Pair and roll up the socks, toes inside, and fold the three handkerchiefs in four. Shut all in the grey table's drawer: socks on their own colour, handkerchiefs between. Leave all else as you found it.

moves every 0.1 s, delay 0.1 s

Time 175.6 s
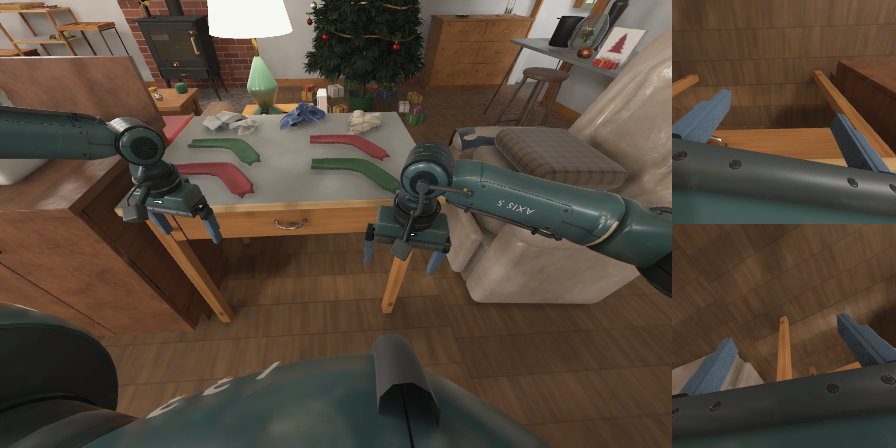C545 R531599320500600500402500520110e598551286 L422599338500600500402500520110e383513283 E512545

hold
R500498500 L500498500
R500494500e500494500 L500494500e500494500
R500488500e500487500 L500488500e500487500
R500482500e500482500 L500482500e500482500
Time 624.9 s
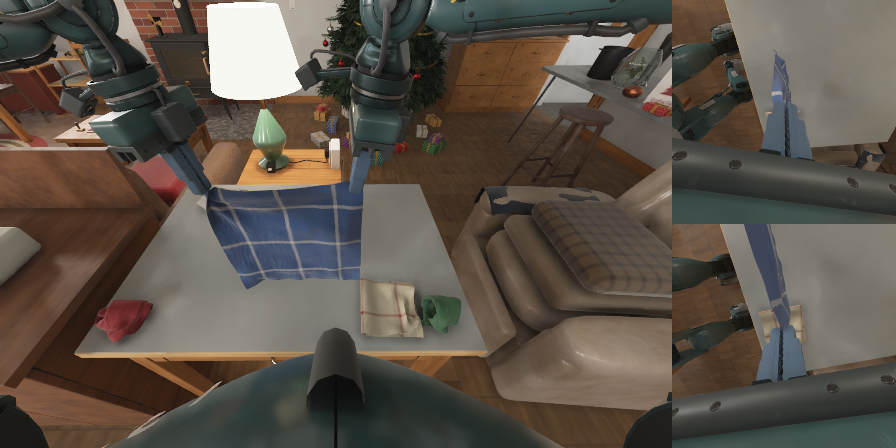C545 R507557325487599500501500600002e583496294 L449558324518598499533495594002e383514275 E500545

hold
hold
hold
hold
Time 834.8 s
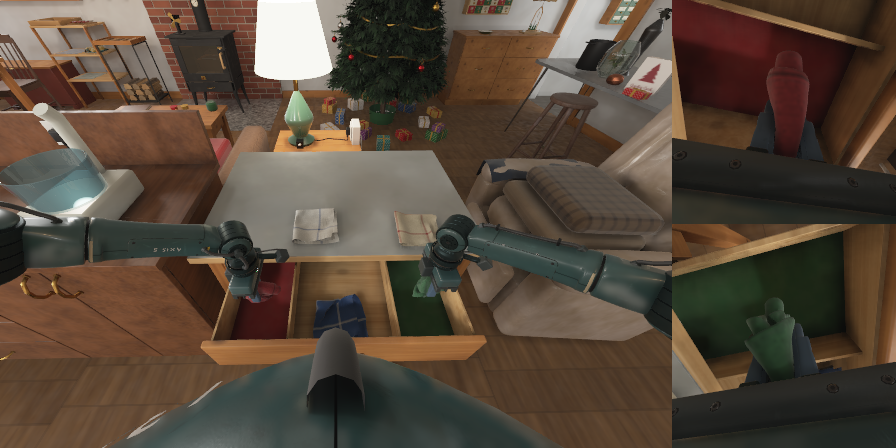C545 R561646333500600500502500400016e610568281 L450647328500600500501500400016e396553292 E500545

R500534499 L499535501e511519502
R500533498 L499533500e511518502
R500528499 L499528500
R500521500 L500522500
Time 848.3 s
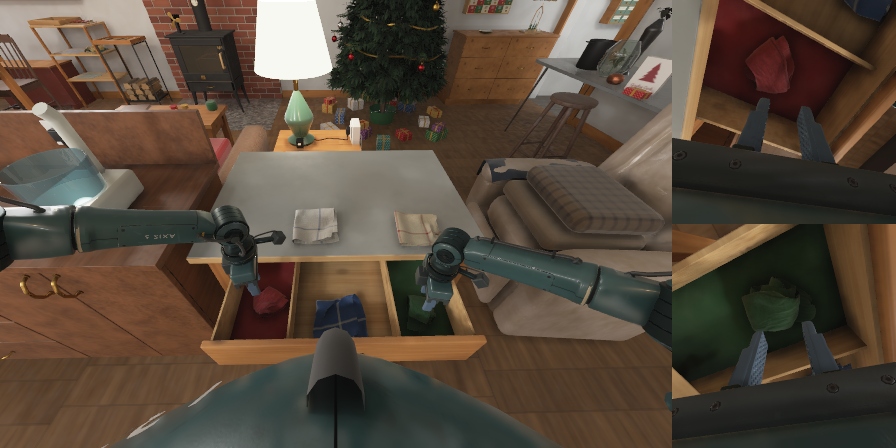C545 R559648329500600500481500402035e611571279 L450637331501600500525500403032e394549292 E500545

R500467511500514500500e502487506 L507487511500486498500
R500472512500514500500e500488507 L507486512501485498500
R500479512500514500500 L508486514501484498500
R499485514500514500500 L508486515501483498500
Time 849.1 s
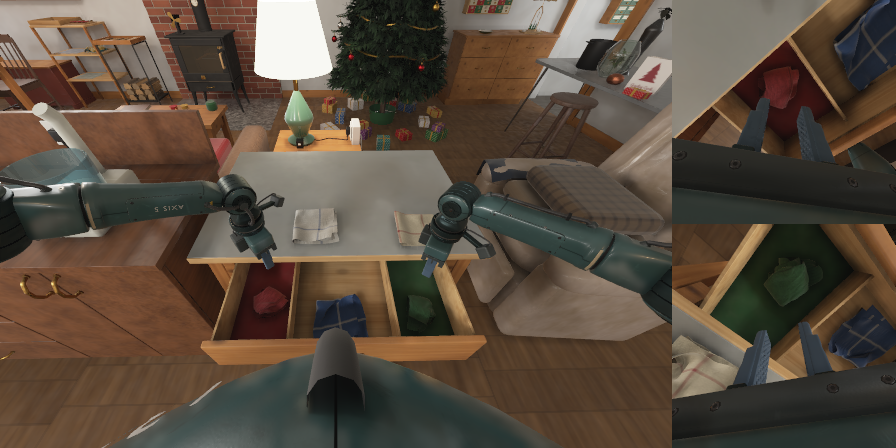C545 R558628340499600500443499418032e609564285 L457626342506600504566499425032e398547295 E500545

R496491519501514501500 L508493516502485498500
R496492520501513502500 L507496517502486499500
R496493520502513502500 L508499518502486499500
R496495520502513501500 L508501518502486499500
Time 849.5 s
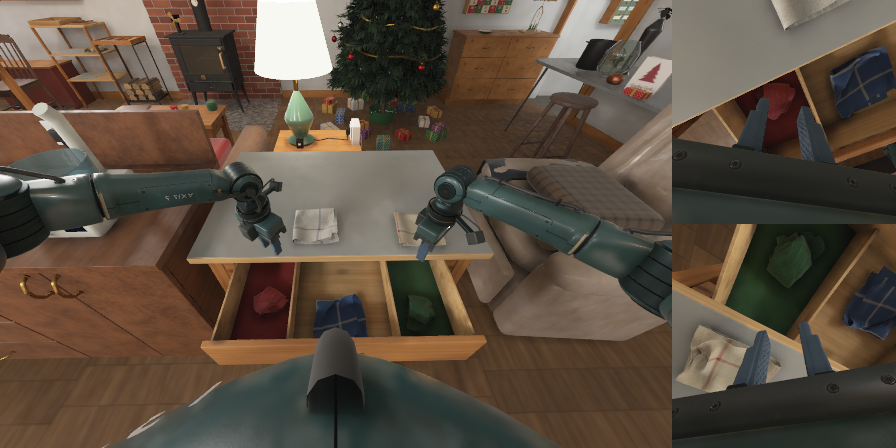C545 R556623349496600502426498433032e604564290 L461622351507599508583498444032e404547299 E500545

R496497520502513501500 L508502520502487499500
R496498519502513501500 L508504523502486499500
R497500519502513501500 L508505525503486499500
R497501520502513501500 L508505525503486499500
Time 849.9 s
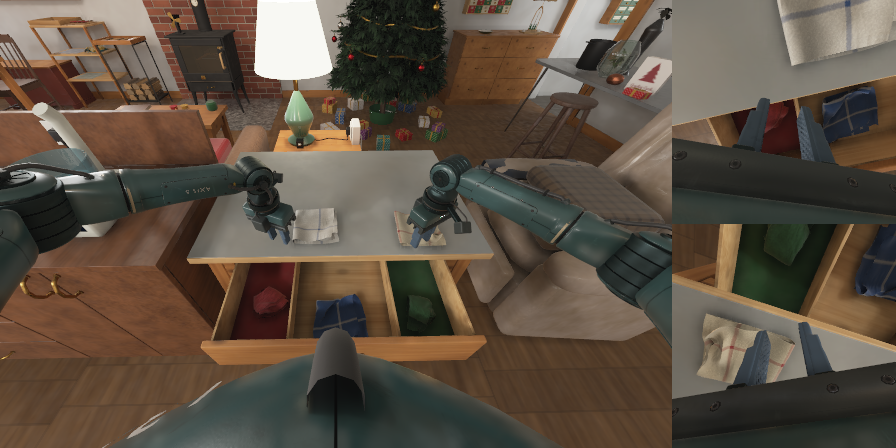C545 R555622357495600505415498447032e600564292 L464623358507599511592498461032e409548301 E500545

R496503521502513501500 L508505525503487500500
R497505521502514500500 L508505525502487500500
R497506521503514500500 L508505524502488499500
R497506522503513501500 L507505522503489499500
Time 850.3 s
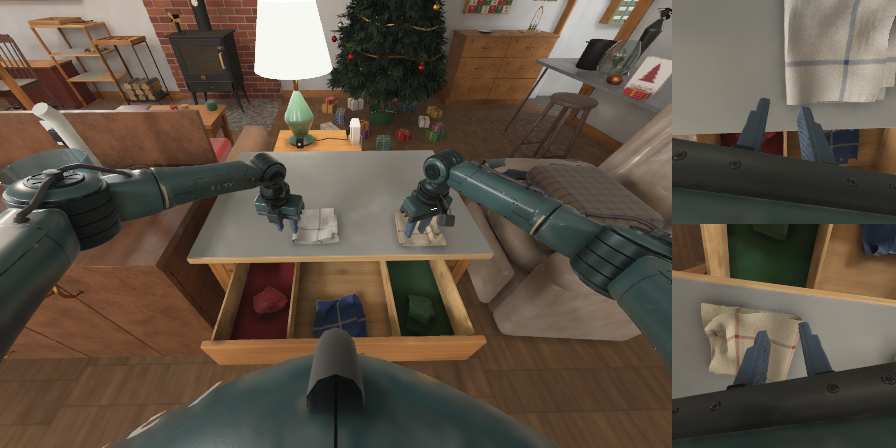C545 R553623366495600508406498466032e593565296 L467626370505599516598499480032e419551305 E500545

R497506521503513501500 L506505520503490500500
R497506519503512500500 L505505518502491501500
R497506518502511500500 L505504515501492500500
R497505516502510500500 L504502511501494500500
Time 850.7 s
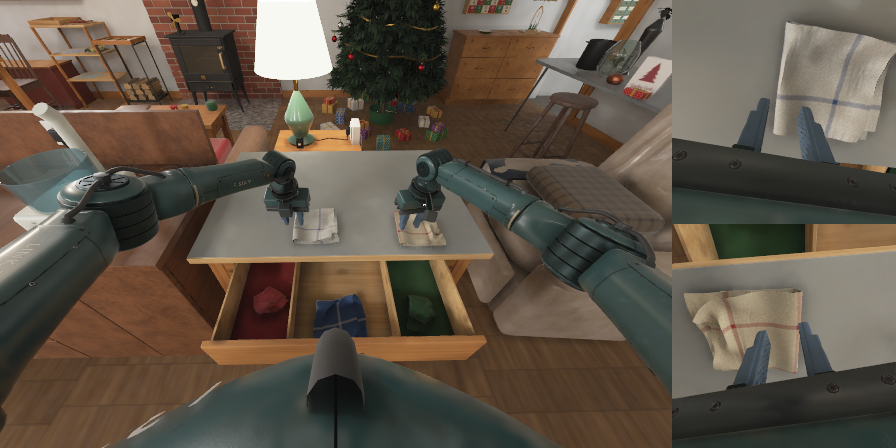C545 R552626376496599513401498487032e583565301 L470628379502598520600499497032e432554308 E500545

R498504513502508500500 L502501506
R499503509502506500500
R499502505
hold
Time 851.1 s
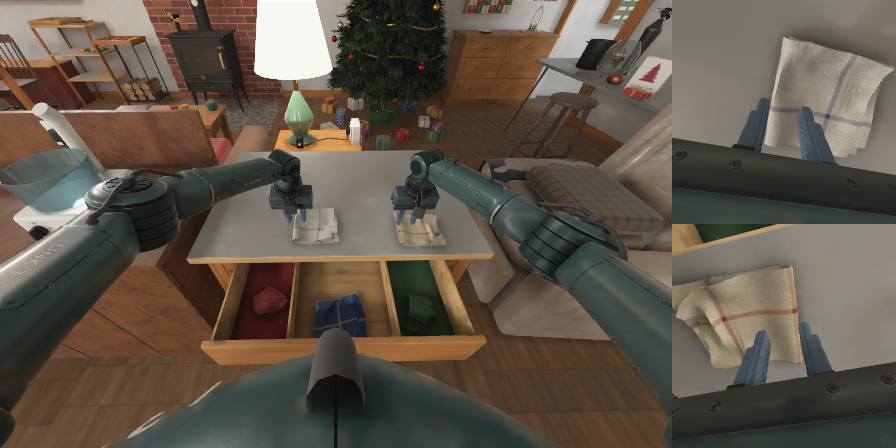C545 R551628381497599515400498497032e579565302 L471629382501598520600498501032e434554308 E500545

hold
hold
L499504502
L499509504
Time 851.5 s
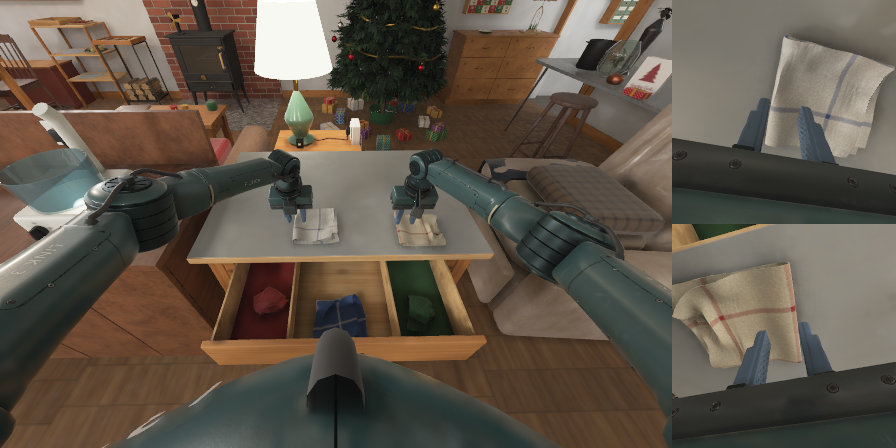C545 R551628381498599516400498498032e579565303 L471629382501598521600499501032e434554308 E500545

L500512504
L500512503
L500513502
L500513500
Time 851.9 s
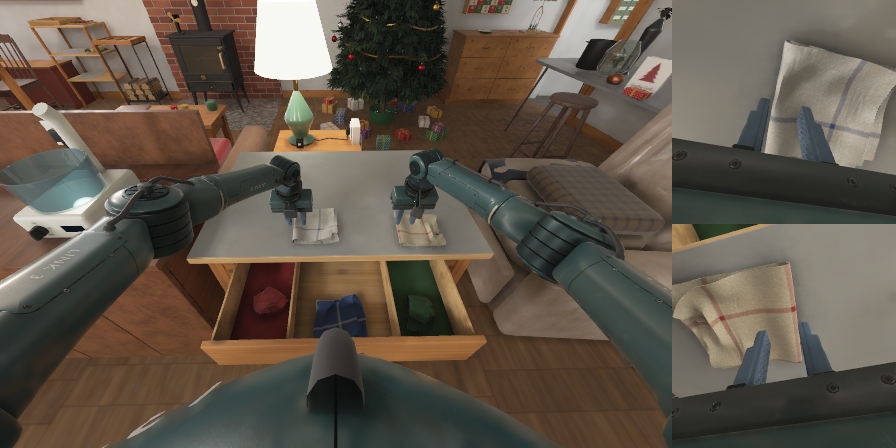C545 R551628381498599516400498498032e579565302 L471634383501598520600498501032e438557307 E500545

L500510500
L500506500
hold
hold
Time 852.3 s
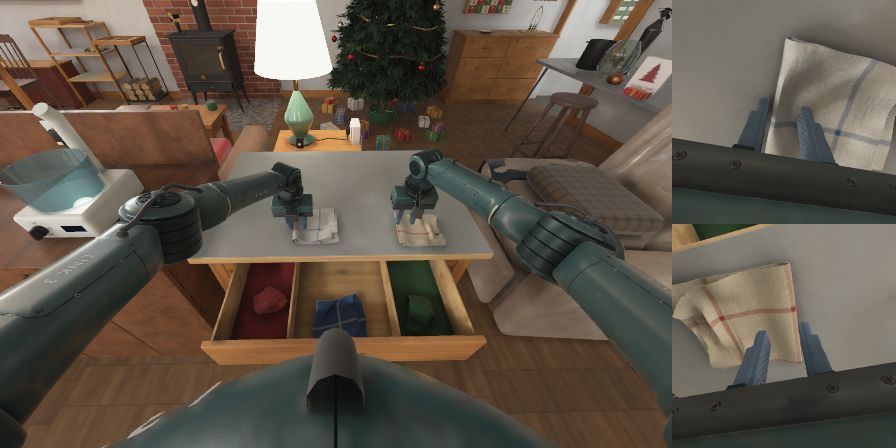C545 R551628381498599516400498498032e579565302 L471637383501598521600498501032e441560307 E500545

hold
hold
L500502500
hold
L500502500
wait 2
L501502500500499501495
L503502500
L504502500500500500500
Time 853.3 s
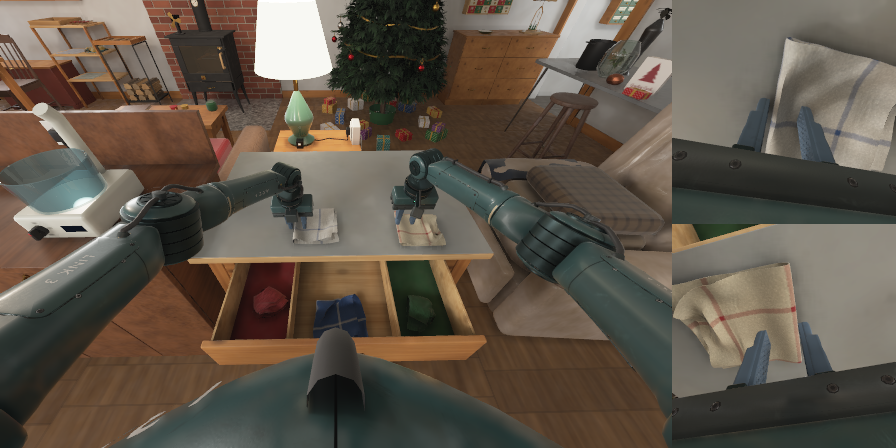C545 R551628381498599516400498498032e579565303 L471637384501598521600499502027e442560307 E500545

L503502500500500500495
L503502500
L502502500500500500495
L503502500
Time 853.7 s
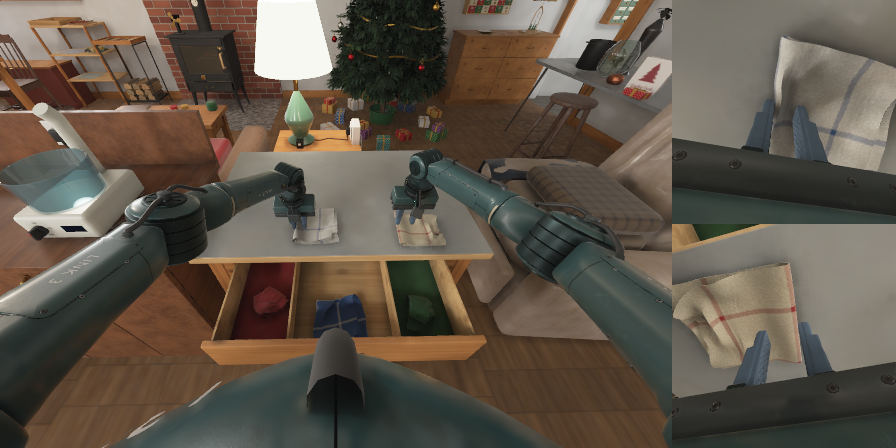C545 R551628381498599516400498498032e579565303 L472637384501598521600499502022e443560307 E500545

L503502500500500500495
L503502499
L503502499500500500496
L503502500
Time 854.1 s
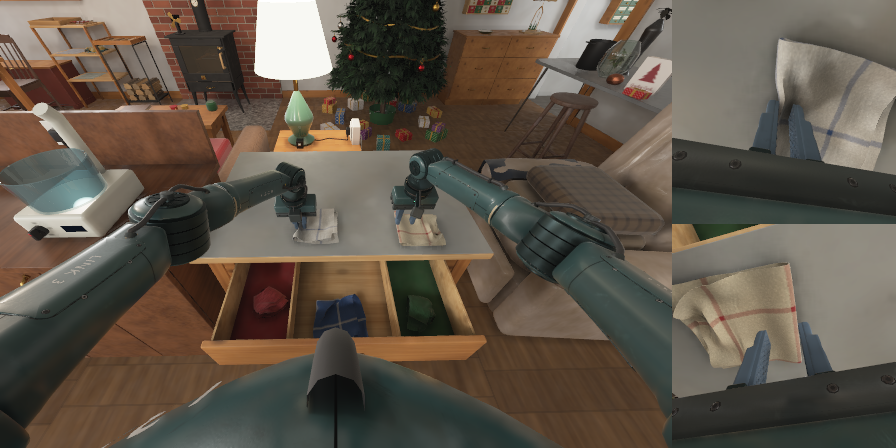C545 R551628381498599516400498498032e579565303 L473637384501598521600498502011e444560307 E500545

L503502500500500500497
hold
L501502499500501500497
hold
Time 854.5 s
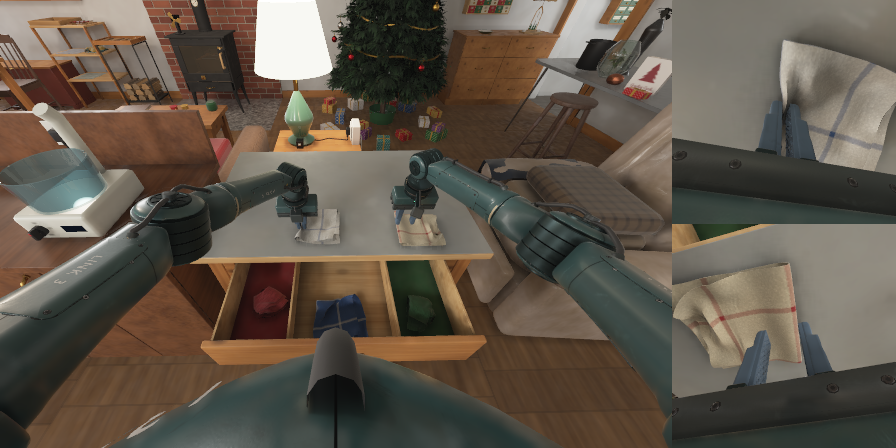C545 R551628381498599516400498498032e579565303 L474637384501598521600499502006e445560307 E500545

hold
L501497500500500501500
L501491500500499501497
L501485500
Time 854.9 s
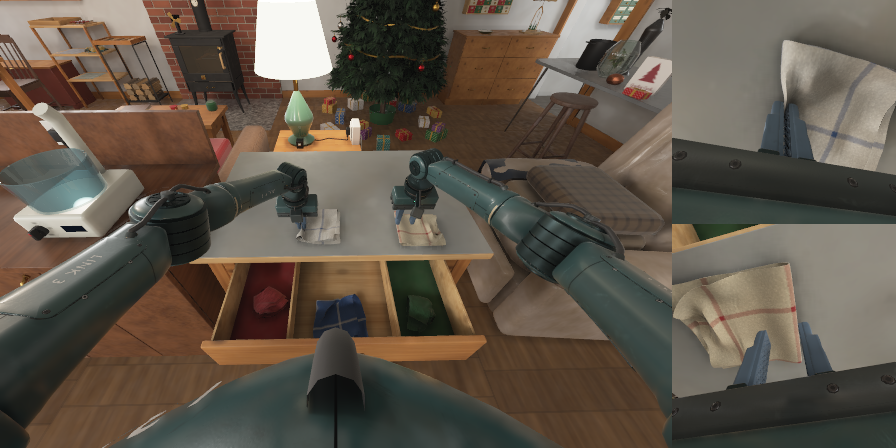C545 R551628381498599516400498498032e579565303 L474637384501598521600499501003e444560307 E500545

L501482500500500501500
L502480500
L502480499499500500500
L503478499
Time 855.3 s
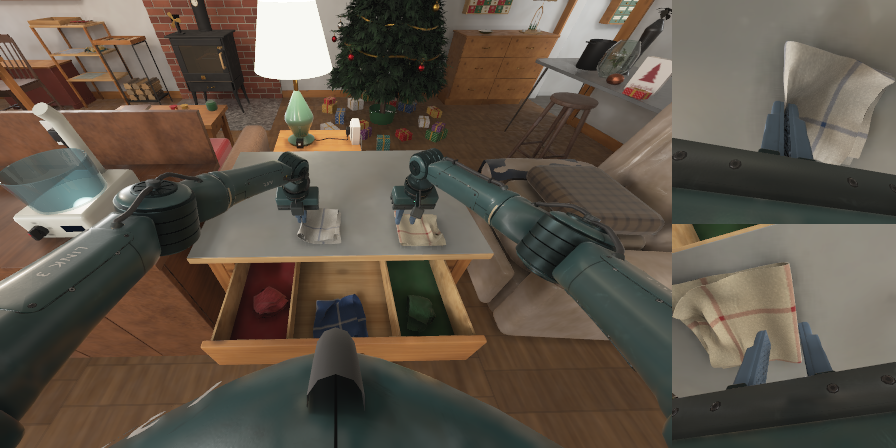C545 R551628381498599516400498498032e579565302 L475630383499598521600500501003e441555308 E500545

L505477498
L506476498
L506476498
L507474496
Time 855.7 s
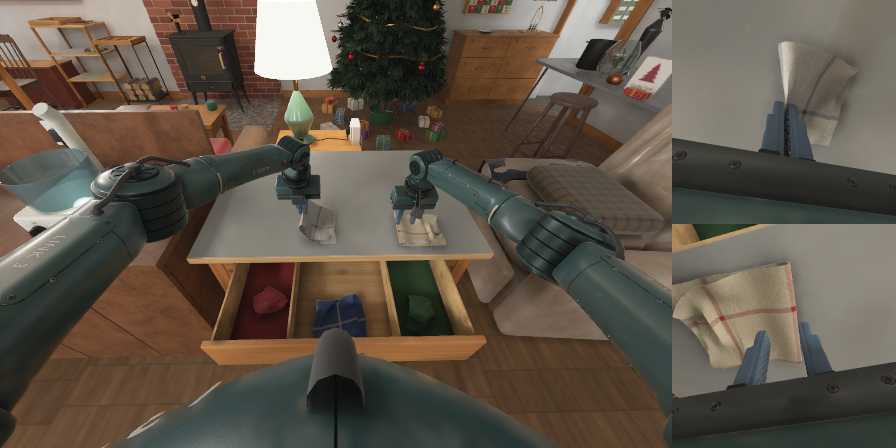C545 R551628381498599516400498498032e579565302 L477620383500598521600500502003e438550309 E500545

L508472493499500500500
L509472491498500500500
L509472490498500500500
L508476490498500500500
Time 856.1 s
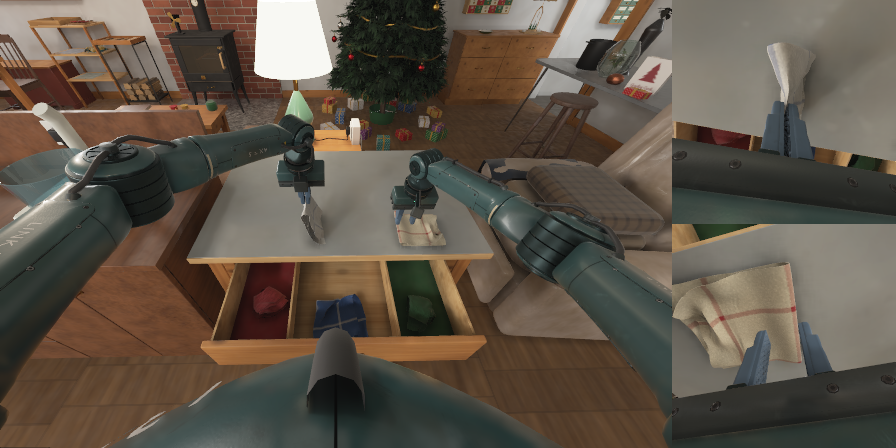C545 R551628381498599516400498498032e579565302 L480608380500598520600500502003e436543310 E500545

L506482492498500500500e500486501
L504490496
hold
hold
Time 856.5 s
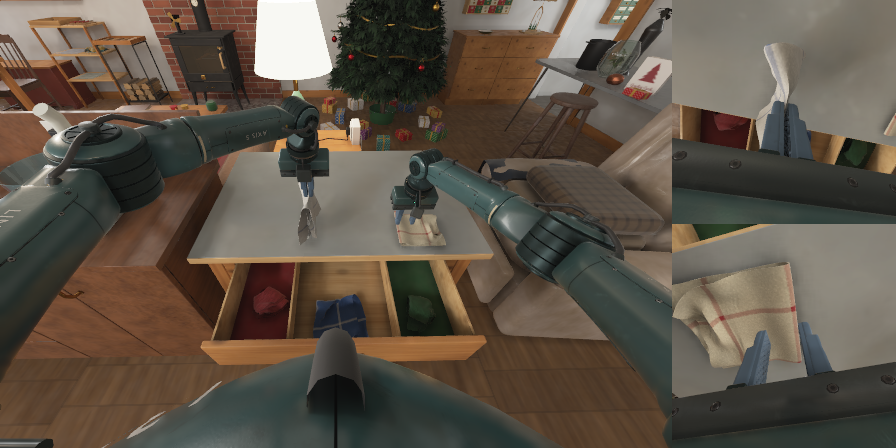C545 R551628381498599516400498498032e578565303 L483600377499598517600500502003e435538310 E500545

hold
hold
hold
hold
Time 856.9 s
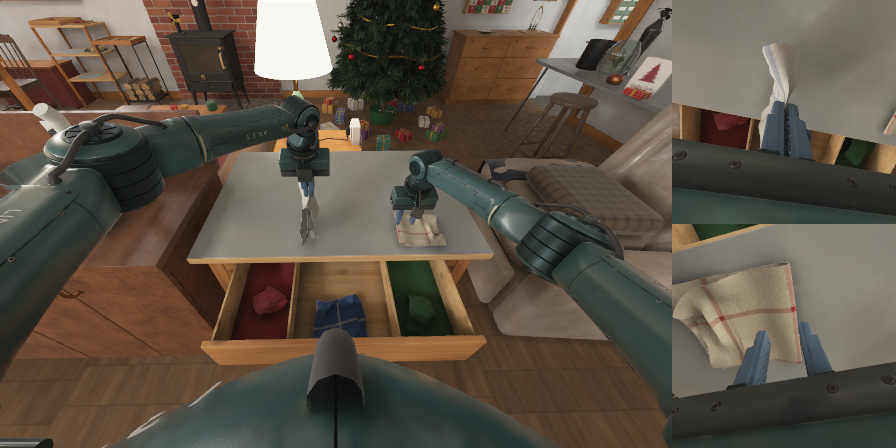C545 R551628381498599516400498498032e579565302 L483600377499598517600500502003e435538310 E500545

hold
hold
hold
hold
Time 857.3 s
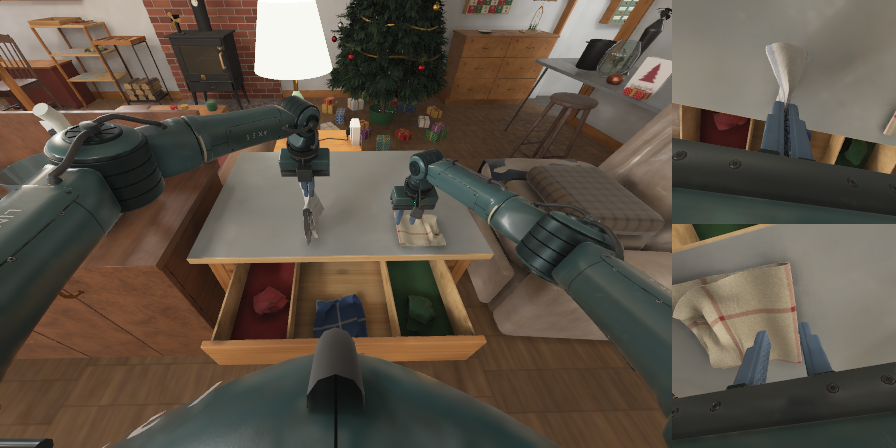C545 R551628381498599516400498498032e579565302 L483600377499598517600500502003e435538310 E500545

hold
hold
hold
hold
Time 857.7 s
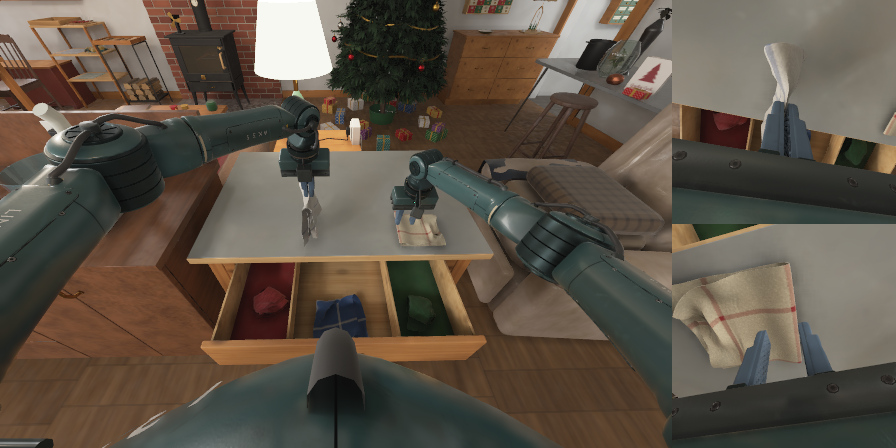C545 R551628381498599516400498498032e579565302 L483600377499598517600500502003e435538310 E500545

hold
hold
hold
hold
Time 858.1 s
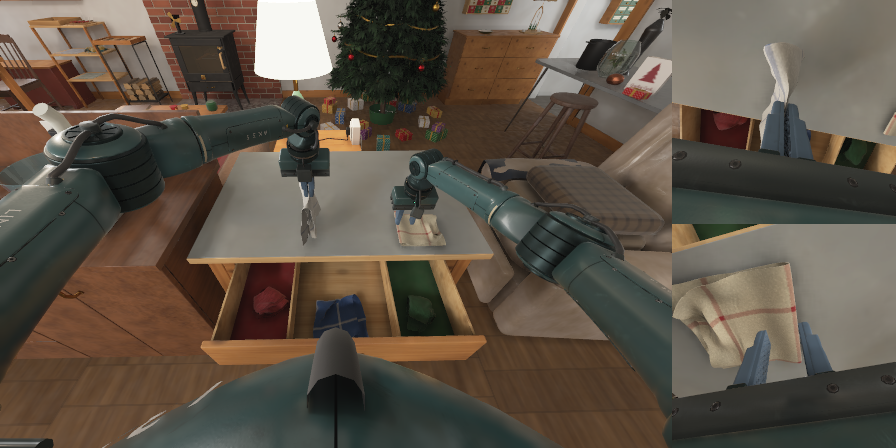C545 R551628381498599516400498498032e579565302 L483600377499598517600500502003e435538310 E500545

hold
hold
hold
hold
